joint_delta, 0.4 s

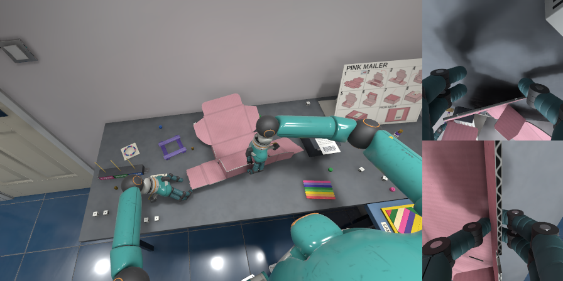R joints 79 32 -62 88 82 -87 -109, 453 1 90, -8 17 -98, -100 2 9, 0, tips 0 -8 145, 12 6 146, -12 6 146. L joints 46 56 -35 68 107 -76 -161, 510 280 24, 2 -67 -75, 97 20 -15, 59, tips 0 39 145, 12 -38 147, -12 -38 146. Torso joints 478. Base. Camera 147 251 848, 54 -16 -83, -36 -93 -5

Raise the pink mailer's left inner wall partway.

R462509467570418544549500t500510496i500493497m500492497 L507501484519504516517501i500500500m500499500 B500500500
